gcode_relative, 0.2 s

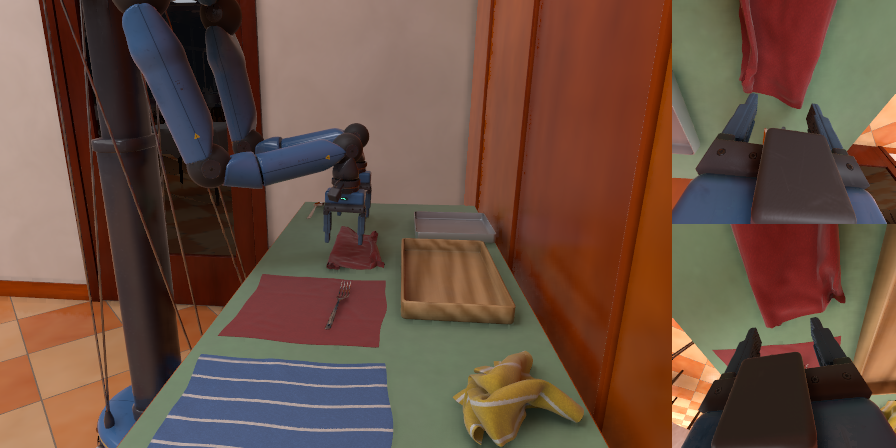R 451 -31 79, -4 0 -100, 100 1 -4, 72. L 447 216 79, -3 0 -100, -100 -1 3, 72. Base. Camera 597 -1183 468, -14 95 -29, 99 14 -1

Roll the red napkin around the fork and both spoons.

T1 G91 G1 X-12.0 Y-1.4 Z1.2 A-0.1 B-1.6 C0.0 S72.2
T2 G91 G1 X-12.0 Y1.8 Z1.4 A-0.2 B-1.6 C0.0 S71.7
